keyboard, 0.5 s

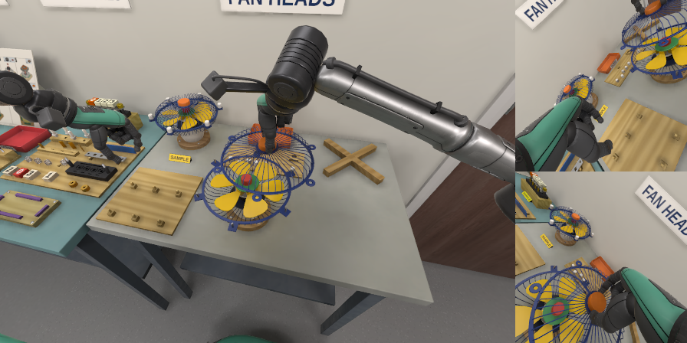R 17 287 370, 0 100 3, -12 -3 99, 20, tips 15 24 124, 16 73 125, 6 45 63, -10 43 56, -22 42 51. L -325 340 401, 0 100 0, -62 0 -78, 21, tips 15 -22 124, 15 -72 125, 6 -43 74, -10 -40 66, -22 -39 59. Base. Head 13 42. Camera 512, -1 72 70, 100 1 0

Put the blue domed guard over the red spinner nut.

R> a45 f33 s26 x15
